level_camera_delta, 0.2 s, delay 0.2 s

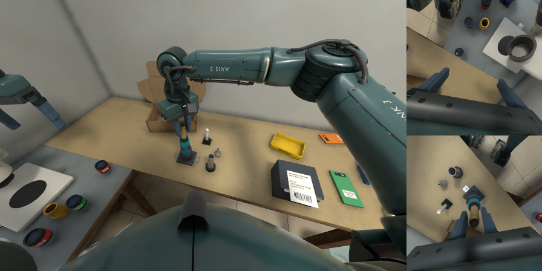R -69 318 336, 0 100 -1, -73 -1 -68, 30. L -449 238 276, 0 100 0, -100 0 -5, 110. Base. Head -3 46. Camera 481, 0 72 70, 100 0 0

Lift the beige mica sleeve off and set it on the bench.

R500500500500500500487 L500500500 B500500500
